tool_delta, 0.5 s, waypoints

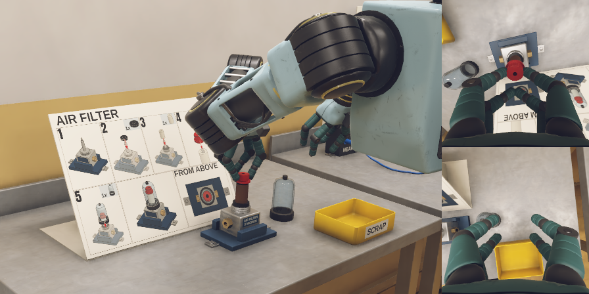R 259 409 1540, -26 90 34, 80 0 60, 50, tips 18 -33 131, 19 33 131, -19 33 131, -19 -33 131. L 64 440 1387, 0 100 0, -85 0 -53, 20, tips 19 18 131, 19 -19 131, -19 -6 127, -19 5 127. Base. Camera 585, 2 27 96, 100 -6 0

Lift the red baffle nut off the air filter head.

R500500500500500500501t500499500i500500500m500500500r500500500 L500505495499500465485t500485494i500524490m500509496r500490495 B500500500
